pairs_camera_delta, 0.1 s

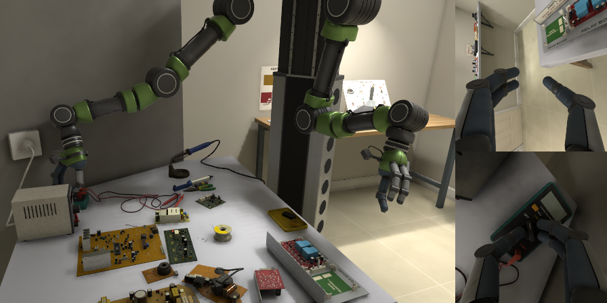R -524 127 1128, -29 94 17, -90 -33 29, 19, tips 0 -19 146, 12 18 146, -12 18 146. L 394 122 847, -31 79 -54, -10 54 84, 38, tips 0 28 145, 12 -27 146, -12 -27 146. Base. Camera 543, 2 -95 -31

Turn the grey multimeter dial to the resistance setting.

R: position x=-1 y=+2 z=+0 rotation rx=+0.0 ry=+0.0 rz=+0.1 grip=-1 thumb thumb_x=+0 thumb_y=+0 thumb_z=+0 index index_x=+0 index_y=+0 index_z=+0 middle middle_x=+0 middle_y=+0 middle_z=+0 | L: position x=+0 y=+0 z=+0 rotation rx=+0.1 ry=+0.0 rz=+0.0 grip=+1 thumb thumb_x=+0 thumb_y=-1 thumb_z=+0 index index_x=+0 index_y=+0 index_z=+0 middle middle_x=+0 middle_y=+0 middle_z=+0 | base forward=+0 left=+0 turn_left=+0.0
